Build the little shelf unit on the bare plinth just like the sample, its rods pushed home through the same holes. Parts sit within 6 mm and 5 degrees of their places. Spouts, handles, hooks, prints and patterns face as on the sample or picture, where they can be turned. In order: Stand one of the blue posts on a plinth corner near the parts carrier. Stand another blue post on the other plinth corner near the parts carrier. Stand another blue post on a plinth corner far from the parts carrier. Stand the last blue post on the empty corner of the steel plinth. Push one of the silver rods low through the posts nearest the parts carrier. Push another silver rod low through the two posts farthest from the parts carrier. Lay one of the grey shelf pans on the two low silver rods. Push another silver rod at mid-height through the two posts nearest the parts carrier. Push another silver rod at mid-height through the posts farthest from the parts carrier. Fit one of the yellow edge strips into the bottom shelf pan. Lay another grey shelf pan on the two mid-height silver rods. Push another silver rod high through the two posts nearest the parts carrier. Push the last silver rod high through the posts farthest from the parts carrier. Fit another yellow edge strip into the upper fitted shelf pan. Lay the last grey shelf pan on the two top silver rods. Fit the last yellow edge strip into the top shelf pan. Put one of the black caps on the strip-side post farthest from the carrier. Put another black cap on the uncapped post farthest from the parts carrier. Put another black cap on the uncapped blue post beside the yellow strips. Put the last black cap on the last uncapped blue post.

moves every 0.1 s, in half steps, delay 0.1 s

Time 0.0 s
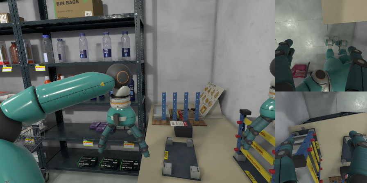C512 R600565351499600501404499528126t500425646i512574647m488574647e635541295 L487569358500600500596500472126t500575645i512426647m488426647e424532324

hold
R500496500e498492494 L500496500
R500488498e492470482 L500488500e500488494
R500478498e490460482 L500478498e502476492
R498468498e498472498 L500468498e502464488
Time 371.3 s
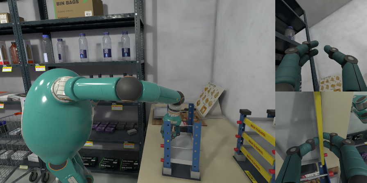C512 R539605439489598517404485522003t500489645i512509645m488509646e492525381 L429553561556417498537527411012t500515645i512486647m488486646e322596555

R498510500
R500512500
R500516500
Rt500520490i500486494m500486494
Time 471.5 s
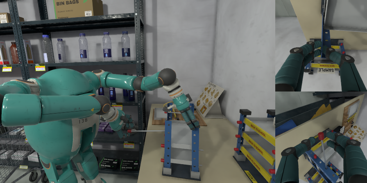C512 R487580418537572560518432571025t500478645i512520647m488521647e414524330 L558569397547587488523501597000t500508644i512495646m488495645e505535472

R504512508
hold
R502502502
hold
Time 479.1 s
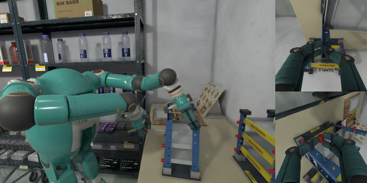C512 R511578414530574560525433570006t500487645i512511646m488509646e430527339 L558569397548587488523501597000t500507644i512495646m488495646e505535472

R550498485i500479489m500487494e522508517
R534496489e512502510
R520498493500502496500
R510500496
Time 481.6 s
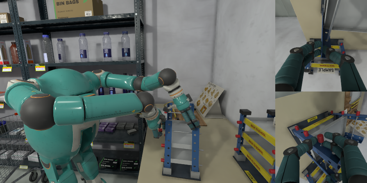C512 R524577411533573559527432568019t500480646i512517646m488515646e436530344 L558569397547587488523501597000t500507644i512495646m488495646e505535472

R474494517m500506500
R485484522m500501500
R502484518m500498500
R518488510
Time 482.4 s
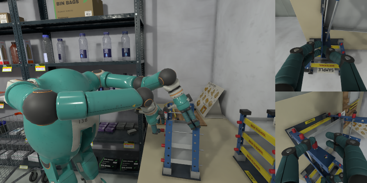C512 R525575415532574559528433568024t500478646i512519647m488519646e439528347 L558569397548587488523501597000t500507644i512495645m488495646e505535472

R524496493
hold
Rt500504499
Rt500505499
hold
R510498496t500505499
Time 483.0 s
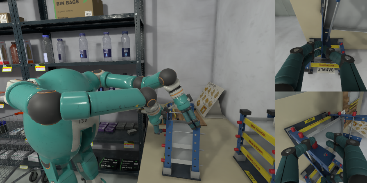C512 R526575415531574559529433568024t500478646i512519647m488519646e440528348 L559569397548587488522501597000t500508644i512495645m488495646e505535472

R498498498t500506499
R488504494
R480510489
R480514487
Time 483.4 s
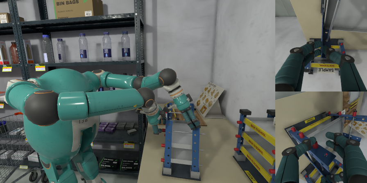C512 R524575414533574559528433568020t500482645i512519647m488519646e437529345 L558569397547587488523501597000t500507644i512495646m488495646e505535472

R486514486t500499500e486500486
R492508492t500497500
Rt500497501
hold
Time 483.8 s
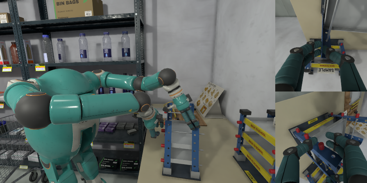C512 R522578412533573559527432568020t500482645i512519647m488519646e435529343 L558569397547587488523501597000t500507644i512495646m488495646e505536472

hold
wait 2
R502498498
hold
hold
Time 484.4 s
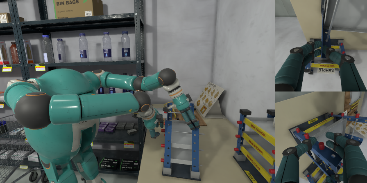C512 R522577411533573559528432568021t500480646i512519647m488519646e435529343 L558569397547587488523501597000t500507644i512495646m488495646e505536472

hold
L500494500t500488494i500509496m500509496
L502490500t500499500i500501500m500501500
L504486498t500501500i500499500m500499500
L504482498t500502500i500497500m500497500
Lt500502499i500496499m500496499
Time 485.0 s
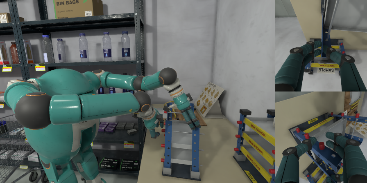C512 R522577411533573559527432568021t500480646i512519647m488519646e435528343 L558568397547587488523501597000t500510645i512494646m488493646e505534471

L502498500t500503499i500496499
Lm500497500
Li500496500m500496500
Lt500501501i500496501m500496501
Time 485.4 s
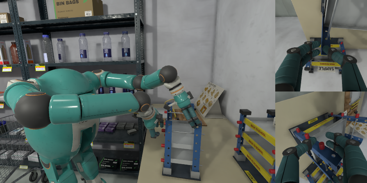C512 R522577411533573559527432568021t500480646i512519647m488519646e435529343 L559567397547587488523501597006t500513644i512490645m488490645e505533471

Lt500502501
L500502502
hold
hold
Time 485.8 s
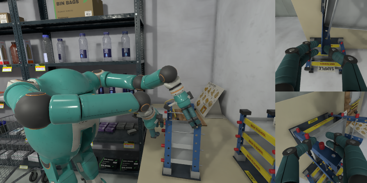C512 R522577411533573559527432568021t500480646i512519647m488519646e435529343 L559567397547587488523501597011t500515645i512487646m488486646e505534471

hold
R482496504 L482500504502500504500
R464490509 L464500509502500510500m500499500
R460488511 L446502513505500522500
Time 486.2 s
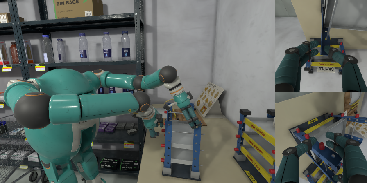C512 R519577412533573559528432568021t500480646i512519647m488519646e433527341 L556567397545588489523501597012t500515645i512486646m488486646e505534472

R464490509 L432504518509500534500
R478494505500500500500 L426506520513500544500
L428506520513500548500
L440504518509500534500e498494498
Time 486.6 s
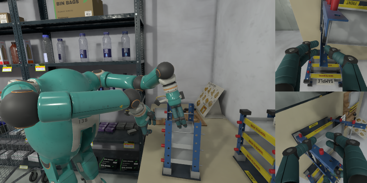C512 R513575413534573559527432568021t500480646i512519647m488519646e430526339 L541568401521598495523500597012t500515645i512486646m488485646e504534470

L454502513504500518500e506494512
R500500502 L468500507e506496514
L476502501e504498508
L482502496e502496504
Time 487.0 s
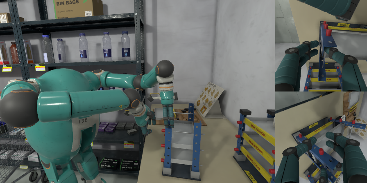C512 R513575414534573559527432568021t500480646i512519647m488519646e430526339 L531568404509600498523500597012t500515645i512486646m488485646e505533473

L486500494e502494502
L492492498e502488502
L500484504e502482506
L504464504e502464506
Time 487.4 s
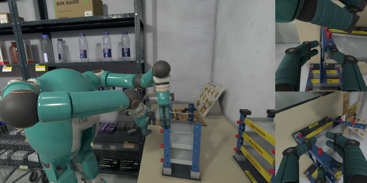C512 R513575413534573559527432568021t500480646i512519647m488519646e430526339 L529567403508600498523500597012t500515645i512486646m488485646e506530473

L510456506496496498500e506456512
L536460509478480487500e521474547
L562472514459466477500e534506583
L571486520447458475500
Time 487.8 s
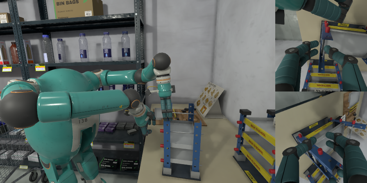C512 R513575413534573559527432568021t500480646i512519647m488519646e430526339 L535559404516598488513509599012t500515645i512486646m488485646e510526483

L569492522439456476500e529560603
L559484523433456478500e519570604
L549480527430458482500e507574602
L535478531428464486500
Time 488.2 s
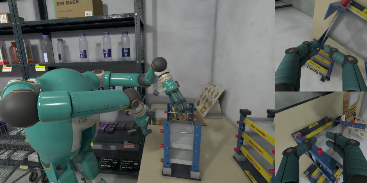C512 R513575413534573559527432568021t500480646i512519647m488519646e430526339 L549556409542580456488553584012t500515645i512486646m488485646e514540505

L525472535426468488500
L509474544424474494500
L497472548422480496500i500499500
L483474556420484498500
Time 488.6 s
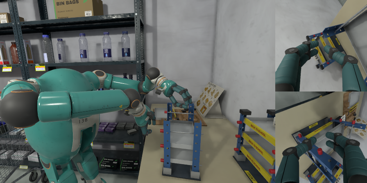C512 R513575413534573559527432568021t500480646i512519647m488519646e430526339 L553549417559544432479590539012t500515645i512486646m488485646e508558525

L470476563418490500500
L454480571420496500500
L440486582418502500500
L428494590420508502500
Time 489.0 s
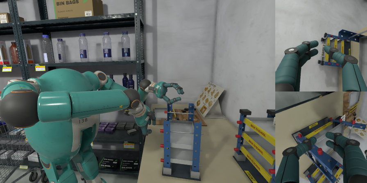C512 R513575413534573559527432568021t500480646i512519647m488519646e430526339 L545542431564498423478596480013t500515645i512485646m488485646e487587538

L420502594424512502500
L416508596430516500500
L412516594434518500500
L410524592440520498500
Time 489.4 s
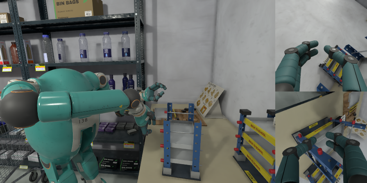C512 R513575413534573559527432568021t500480646i512519647m488519646e430526339 L529541449557462428475576440013t500515645i512485646m488485646e460602543

L410530590444522497500
L412534588450524495500
L412538584456524495500
L420540574462522495500
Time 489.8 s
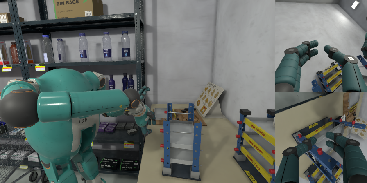C512 R513575413534573559527432568021t500480646i512519647m488519646e430526339 L506546471543431442463545419013t500515645i512485646m488485646e427601558

L434536564468518497500
L453528547476514497500e462488513
L471520529484510498500e478494503
L486514512e492498500
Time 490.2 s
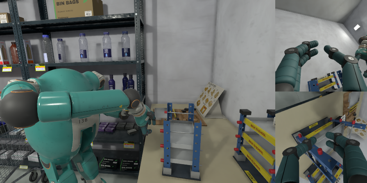C512 R513575413534573559527432568021t500480646i512519647m488519646e430526339 L492551484534419453454529416013t500515645i512485646m488485646e418597562

L498504504496500500500
L502504500
hold
hold
